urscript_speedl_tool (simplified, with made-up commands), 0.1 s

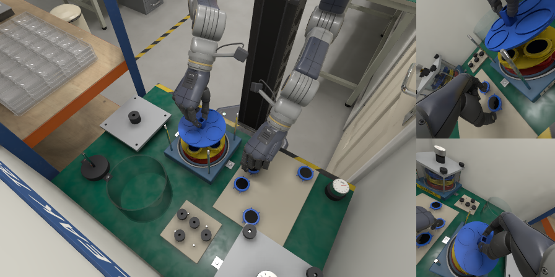R -28 536 403, 15 98 -12, -59 -1 -81, 5, tips 15 32 124, 16 58 125, 7 45 63, -10 43 56, -22 41 51. L 122 639 336, 5 100 -5, 72 0 69, 35, tips 15 -12 125, 15 -82 125, 6 -43 74, -10 -41 66, -21 -40 59. Base. Camera 691, -1 84 54, 100 2 0

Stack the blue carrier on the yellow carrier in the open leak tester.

right: speedl(in_tool([0.000, 0.000, 0.000, 0.00, 0.00, 0.00]), a=5)
right: rq_move(255)
right: set_thumb([0.000, 0.000, 0.000])
right: set_index([0.000, 0.000, 0.000])
right: set_middle([0.000, 0.000, 0.000])
right: set_ring([0.000, 0.000, 0.000])
right: set_little([0.000, 0.000, 0.000])
left: speedl(in_tool([0.000, 0.000, 0.000, 0.00, 0.00, 0.00]), a=5)
left: rq_move(160)
left: set_thumb([0.000, 0.000, 0.000])
left: set_index([0.000, 0.000, 0.000])
left: set_middle([0.000, 0.000, 0.000])
left: set_ring([0.000, 0.000, 0.000])
left: set_little([0.000, 0.000, 0.000])
set_base([0.000, 0.000, 0.00])
